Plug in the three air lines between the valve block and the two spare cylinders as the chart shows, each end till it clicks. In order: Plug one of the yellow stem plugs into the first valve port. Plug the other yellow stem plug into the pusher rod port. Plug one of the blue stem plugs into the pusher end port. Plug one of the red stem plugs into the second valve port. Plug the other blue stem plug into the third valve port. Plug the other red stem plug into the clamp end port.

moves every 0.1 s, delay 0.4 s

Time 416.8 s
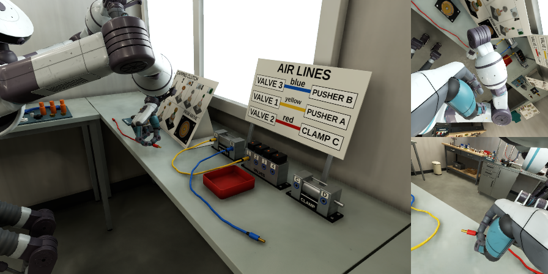C521 R447600496523595478432500427000t525548633i528567635m509556578e453504432 L431493512533497406499400503025t521465653i530419655m506419655e336514633

R556482483491495489500t501512493i502488493e498494501
R556484478492493489500t501514492i502487492
R554487470495488490500t502516491i503485491
R551490461498484492500t502518489i503483489e494493467 L501502498
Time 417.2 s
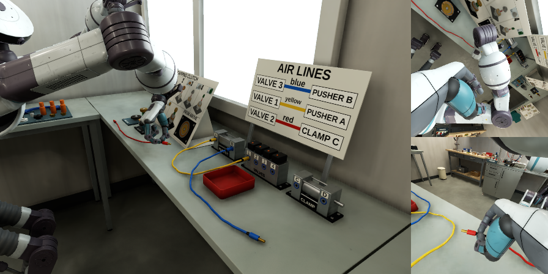C521 R460596493531591473433501425000t525548633i528567635m509556578e452502433 L431493512533497406499400503025t521465653i530419655m506419655e336514633

R547495452500479494500t501520488i501482488e491495450 L505510492
R544498447502476495500i503481488e486497434 L512521483
R540500448504473496500e481501426 L521534474
R537501451505471497500e476507422 L526543468
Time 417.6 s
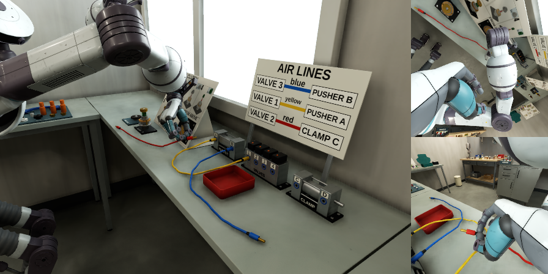C521 R484590483547583470444502417000t526548634i530567636m509556578e451498430 L431494512533497406499400503025t521465653i530419655m506419655e336514633

R533502457505470498500t503521487e472513422 L529549465
R528502463505470499500i504481487e469520424 L529550465
R526502467505470499500 L529550464
R525503469505471499500 L529551464
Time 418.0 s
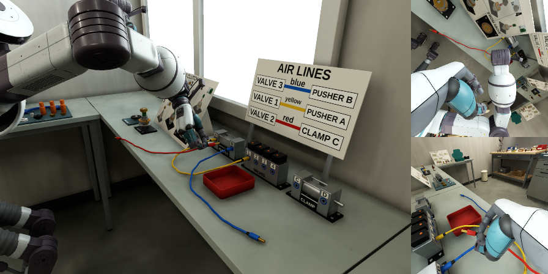C521 R503589464558581493476508403000t524548634i527566636m509556578e446498405 L437504504533497406499400503025t521465653i530419655m506419655e341516631

R524504471505472499500 L530551464e532518477
R522505475505474501500 L530551464e532517474
R518507483503481505500 L530551465e532517471
R514510493500489509500 L530551465e531519470
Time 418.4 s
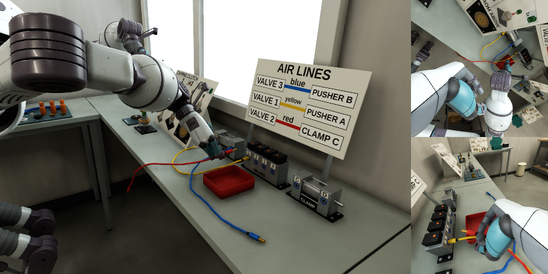C521 R516589450555581523518515403000t525549634i528567636m509556578e434505374 L450525489533497406499400503025t521465653i530419655m506419655e355523624

R510512501497495512500 L530551466e531521467
R507512504496499513500t502519488i503482488 L531551467e528523468
R506509504496500512500t502516491i503485491 L530549466e527523465
R504510502496500510500 L527547467e523524467
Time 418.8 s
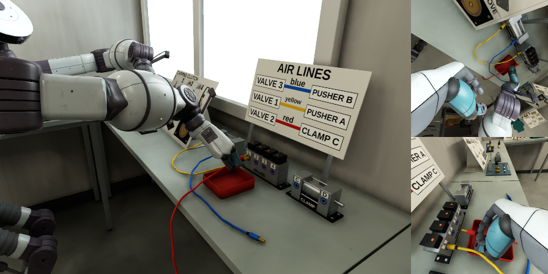C521 R524592442540582542546522414000t525549634i528567636m509556578e423518354 L462546474532497405499400503025t521465653i530419655m506419655e369532613

R503505502498500506500t501513493i502488493 L521536473e518518472
Rt501512493i502489493 L515526482
Rt501511494i502490494 L508512492
hold
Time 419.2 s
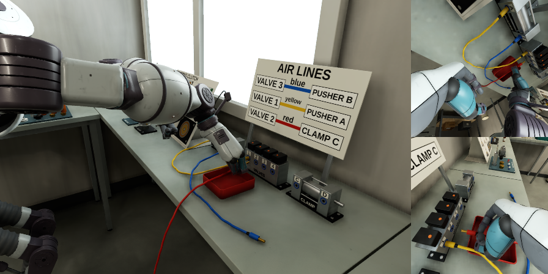C521 R526597443525589538544524414000t525548634i528567636m509556578e428512362 L474565461532497405499400503025t521465653i530419655m506419655e381542600

hold
hold
hold
hold
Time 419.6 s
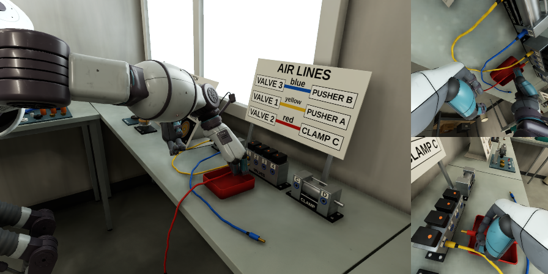C521 R527598443520591536543525413000t524548634i527567636m509556578e430510365 L481577453533497406499400503025t521465653i530419655m506419655e387549591

R500500499 L501500499
hold
R500500499
hold
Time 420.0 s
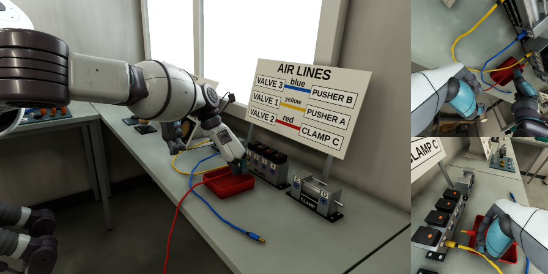C521 R526598443520591536543525413000t524548634i527567636m509556578e430510365 L481577453533497406499400503025t521465653i530419655m506419655e387548591

hold
L500500500
hold
hold
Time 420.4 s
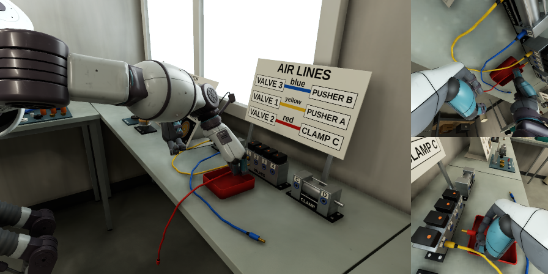C521 R526598443520591536543525413000t524548634i527567636m509556578e430511365 L481577453533497406499400503025t521465653i530419655m506419655e387549590

hold
hold
hold
R505499502498501502500
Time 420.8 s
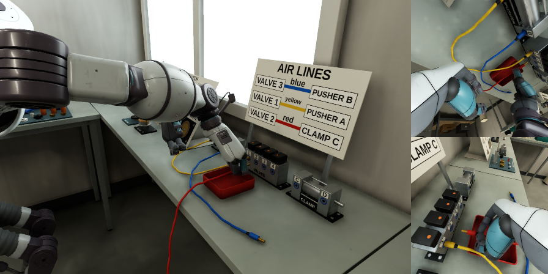C521 R526598443520591536543525413000t524548634i527567636m509556578e430511365 L481577453533497406499400503025t521465653i530419655m506419655e387549590

R508497505497501504500
R510497507497501505500t501512494i502489494
R510498507498501504500t501511494i502490494
R509498506
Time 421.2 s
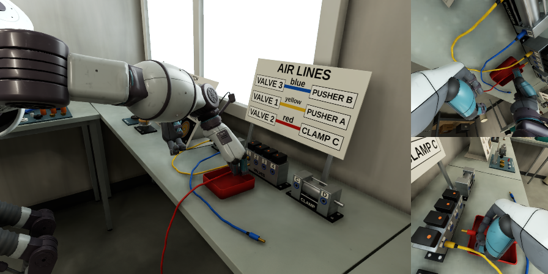C521 R526598443520591536542525413000t524548634i527567636m509556578e430511365 L481577453533497406499400503025t521465653i530419655m506419655e387548590

R507499504
R504500503
R503500502
R504499502
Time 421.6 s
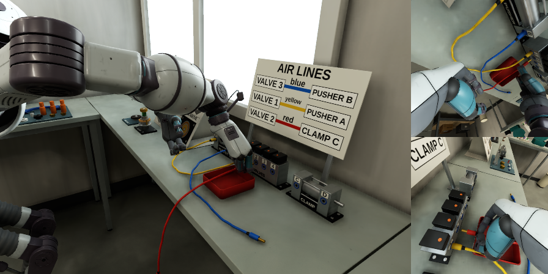C521 R530597446515593532540524411000t524548634i527567636m509556578e434507373 L481577453533497406499400503025t521465653i530419655m506419655e387548590

R504499503
R503500502
Rt502513493i503488493
Rt502515491i503486491
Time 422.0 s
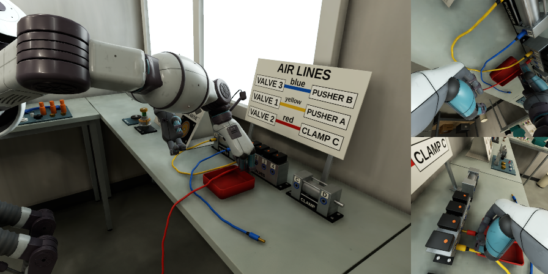C521 R532597447515593532540524411000t524548634i527567636m509556578e436506376 L481577453533497406499400503025t521465653i530419655m506419655e387548590

Rt502517490i502484490 L501501500
Rt500518489i499483489
Rt502520487i502481487
Rt503521487i504480487
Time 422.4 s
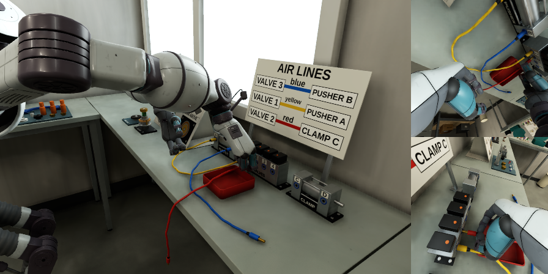C521 R532597447515594532539524411000t527549634i531567636m509556578e436505376 L481576453533497406499400503025t521465653i530419655m506419655e387548590

hold
hold
R502500502
R500500501
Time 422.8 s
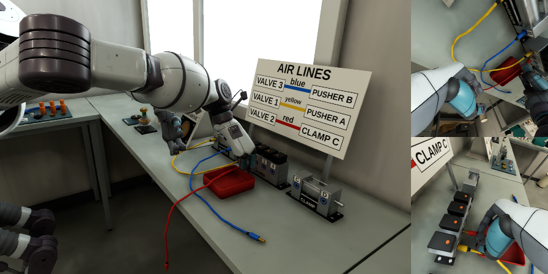C521 R533597447515593532539524411000t524549634i528567636m509556578e436505376 L481577453533497406499400503025t521465653i530419655m506419655e387549590

R496500498
R494500496
R493500496t503520488i504481488
R494500497t502516490i503485490m500500499
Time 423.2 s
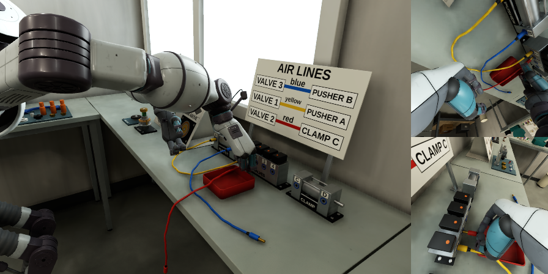C521 R533597447515593532539524411000t524549634i527567636m509556578e436505376 L481577453533497406499400503025t521465653i530419655m506419655e387549590

R496501498t502512493i503488493
Rt501511494i502489494
R500500500
Rm500500501
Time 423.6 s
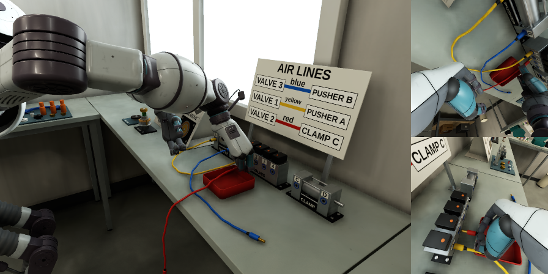C521 R530597446516593532540524411000t524549635i528567637m509556578e435506374 L481577453533497406499400503025t521465653i530419655m506419655e387549590

hold
hold
R500499500
hold
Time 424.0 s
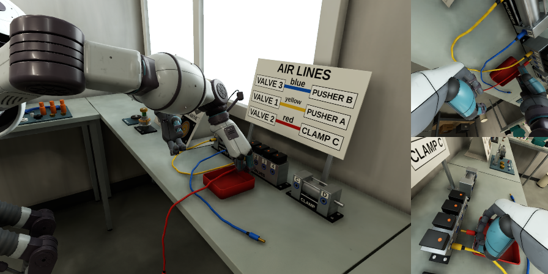C521 R530597445515593532540524411000t525549635i529566637m509556577e434506373 L481577453533497406499400503025t521465653i530419655m506419655e387549590

hold
hold
hold
hold
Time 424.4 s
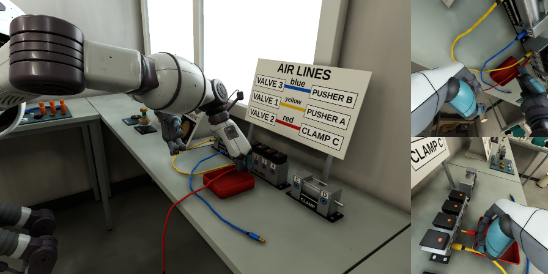C521 R530597445515593532540524411000t525549635i529566637m509556578e434506373 L481577453533497406499400503025t521465653i530419655m506419655e387549590

hold
hold
R501500501501501499500
R502501502501501497500
R503501503501501498500
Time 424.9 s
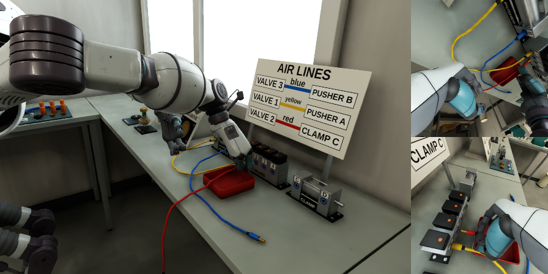C521 R530597445515593532540524411000t525549635i529566637m509556578e434506373 L481577453533497406499400503025t521465653i530419655m506419655e387549590

R504500503
R504500502
R503500502
R503500502
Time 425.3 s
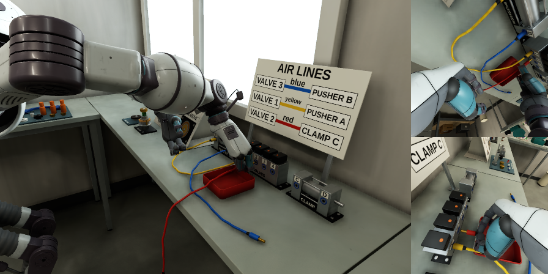C521 R530597446517593533539524411000t525549635i529566637m509556578e434506373 L481577453533497406499400503025t521465653i530419655m506419655e387549590

R504500502
hold
hold
hold
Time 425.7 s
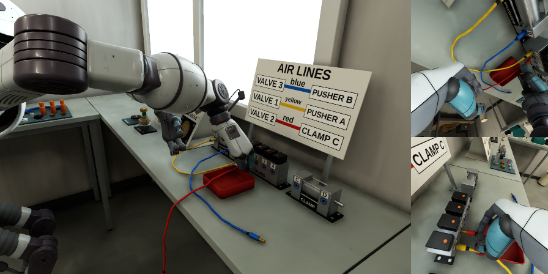C521 R532597447518593533539524411000t525549635i529566637m509556578e435506375 L481577453533497406499400503025t521465653i530419655m506419655e387549590

hold
R504500503
R508500505e505502506
R510500507t501512493i501488493
R511500507t501514491i501487491
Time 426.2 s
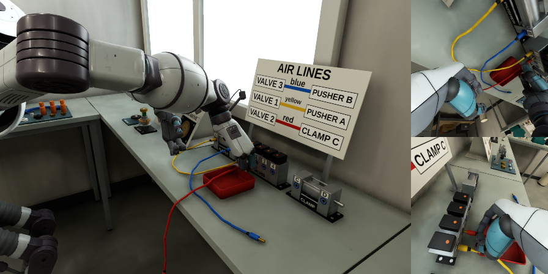C521 R533597447518593533539524411000t525549635i529566637m509556578e436505376 L481577453533497406499400503025t521465653i530419655m506419655e387549590

R511500507t502516490i503485490
R512499508t502518489i503483489
Rt501520488i500482488
R509501506t503521486i504480486
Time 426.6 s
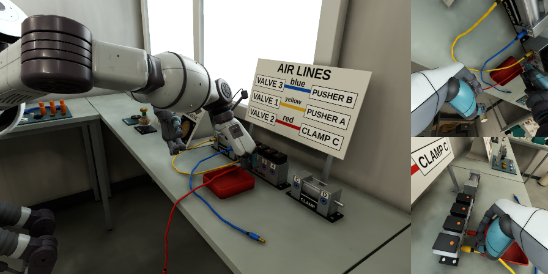C521 R535597449518593533539524411000t524549635i528567637m509556578e437506377 L481576452533497406499400503025t521465653i530419655m506419655e387548590

hold
hold
R505501504t504521487
R503500502t503513491i503487491m500499504
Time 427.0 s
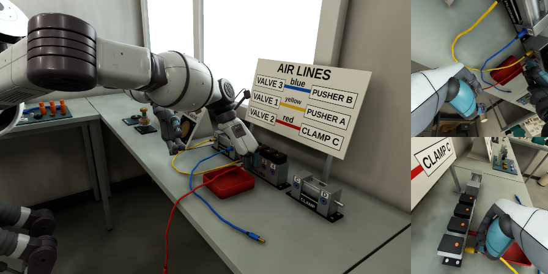C521 R536597449518593533538524411000t524549634i527567637m509556578e438505380 L480576452533497406499400503025t521465653i530419655m506419655e387548590

R501500502t501498497i500502497m500499507
R500500501t501487500i499513498m500498510
Rt500485501i498515499m500499507
R500498500t500487501i498513501
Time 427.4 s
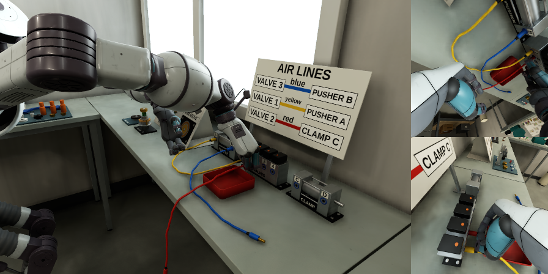C521 R536597449518593533538524411000t524549634i527567636m509556578e438505380 L480576452533497406499400503025t521465653i530419655m506419655e387548590

R498487499t499495500i499505501m500500505
R496476496t500499499
R490471488499504499500i500499500
R485476476498510499500
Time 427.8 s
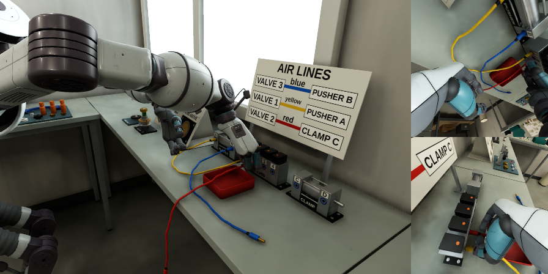C521 R536597450518593533539524411009t524537634i526580635m509554588e438505379 L481577453533497406499400503025t521465653i530419655m506419655e387548590

R484488462496519499500e489501484
R485500451494526499500e493504488
R486506445492530500500e496503493
R487505445492531500500
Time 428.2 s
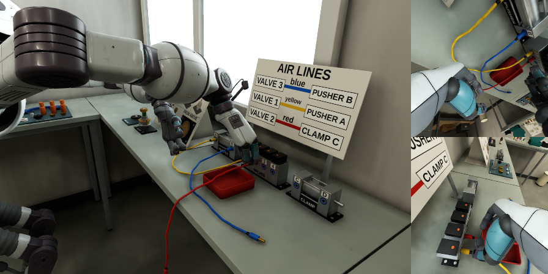C521 R534587446520593532535523409013t524535633i526582635m509554593e435503376 L481577453533497406499400503025t521465653i530419655m506419655e387548590

R486506445492531501500
R486510445491531502500
R487519446491530502500
R489528449492529502500
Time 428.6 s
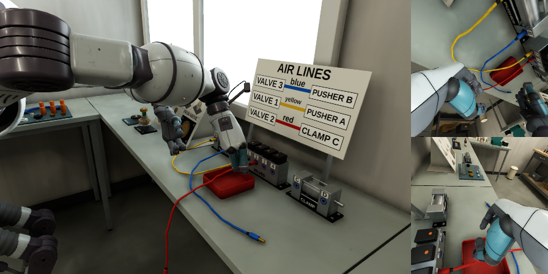C521 R528586425531594515500515401013t524535633i526582635m509554593e431504369 L481577453533497406499400503025t521465653i530419655m506419655e387548590

R492529459494523503500e509514505
R495521472496516502500
R496511485497508501500
R498503495
